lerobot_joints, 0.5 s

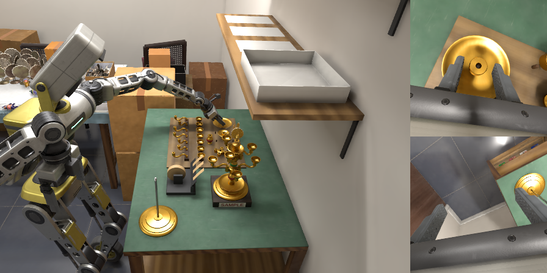R joints 155 74 -114 119 -55 115 -131, 280 -319 348, 0 0 -100, 0 100 0, 110. L joints 83 62 -119 48 -77 21 14, 566 641 29, 61 28 -74, 43 -91 0, 46. Torso joints 433. Base. Camera 735 -818 966, -14 80 -58, 98 21 5
{"right_j1.pos": 155.0, "right_j2.pos": 73.8, "right_j3.pos": -114.1, "right_j4.pos": 118.9, "right_j5.pos": -54.9, "right_j6.pos": 114.9, "right_j7.pos": -130.7, "right_grip.pos": 100, "left_j1.pos": 83.4, "left_j2.pos": 62.3, "left_j3.pos": -119.2, "left_j4.pos": 47.6, "left_j5.pos": -77.3, "left_j6.pos": 21.0, "left_j7.pos": 13.8, "left_grip.pos": 42, "t1.pos": 433.3, "forward.pos": 0.0, "left.pos": 0.0, "turn_left.pos": 0.0}

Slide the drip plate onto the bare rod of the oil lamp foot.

{"right_j1.pos": 154.9, "right_j2.pos": 73.8, "right_j3.pos": -114.1, "right_j4.pos": 118.9, "right_j5.pos": -54.9, "right_j6.pos": 114.9, "right_j7.pos": -130.7, "right_grip.pos": 100, "left_j1.pos": 83.0, "left_j2.pos": 62.1, "left_j3.pos": -118.7, "left_j4.pos": 47.1, "left_j5.pos": -76.6, "left_j6.pos": 21.2, "left_j7.pos": 12.9, "left_grip.pos": 5, "t1.pos": 433.3, "forward.pos": 0.0, "left.pos": 0.0, "turn_left.pos": 0.0}
